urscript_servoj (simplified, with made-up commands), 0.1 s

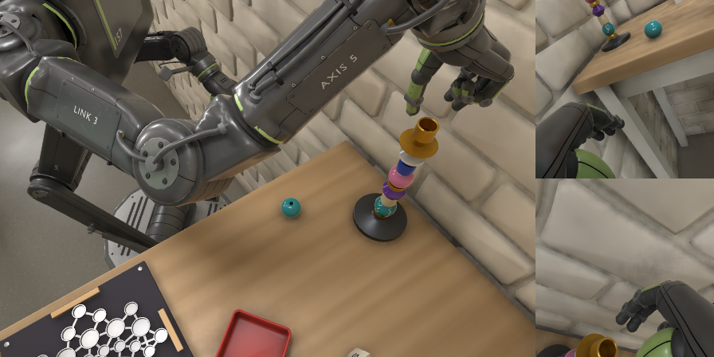R joints 89 32 -43 68 65 -96 2, 614 -236 1212, -2 -1 -100, 91 40 -2, 46, tips 15 16 124, 24 77 126, 6 77 125, -10 41 66, -21 39 60. L joints -25 3 -31 136 -1 -60 1, 290 -7 862, 16 -28 -95, -87 41 -27, 96, tips 15 12 123, 21 -106 124, 4 -106 125, -13 -107 122, -28 -104 102. Torso joints 457. Base. Camera 434 -613 1553, -6 56 -83, 99 11 1
right: servoj([1.5467, 0.5512, -0.7464, 1.1797, 1.1391, -1.6727, 0.0393])
right: rq_move(133)
right: set_thumb([0.015, 0.016, 0.124])
right: set_index([0.024, 0.077, 0.126])
right: set_middle([0.006, 0.077, 0.125])
right: set_ring([-0.010, 0.041, 0.066])
right: set_little([-0.021, 0.039, 0.060])
left: servoj([-0.4357, 0.0453, -0.5327, 2.3787, -0.0132, -1.0499, 0.0172])
left: rq_move(0)
left: set_thumb([0.015, 0.012, 0.123])
left: set_index([0.021, -0.106, 0.124])
left: set_middle([0.004, -0.106, 0.125])
left: set_ring([-0.013, -0.107, 0.122])
left: set_little([-0.028, -0.104, 0.102])
set_torso([0.457])
set_base([0.000, 0.000, 0.0000])

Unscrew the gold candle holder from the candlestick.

right: servoj([1.5444, 0.5451, -0.7475, 1.1662, 1.1296, -1.6531, 0.0284])
right: rq_move(134)
right: set_thumb([0.015, 0.017, 0.124])
right: set_index([0.024, 0.078, 0.126])
left: servoj([-0.4377, 0.0458, -0.5335, 2.3801, -0.0140, -1.0491, 0.0171])
set_base([0.000, 0.000, 0.0001])
